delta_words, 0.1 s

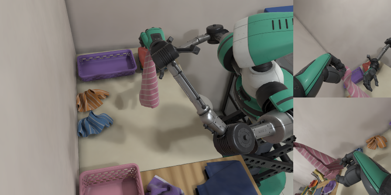R 38 818 980, 8 0 -100, -100 -1 -8, 34, tips 15 23 124, 21 71 126, 4 72 125, -12 72 122, -28 74 109. L 29 578 864, -12 82 56, 16 58 -80, 0, tips 15 -49 120, 22 -54 125, 4 -55 124, -12 -51 122, -28 -53 109. Base. Camera 1772, 0 69 72, 100 0 0

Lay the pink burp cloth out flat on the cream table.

R right 3 down 2 near 9 tipnear 2 cw 6 close 1t499500500i500500500m500499500r500499500l500499500 L right 0t503491495i498511496m500504498r500500500l500500500 B500500500
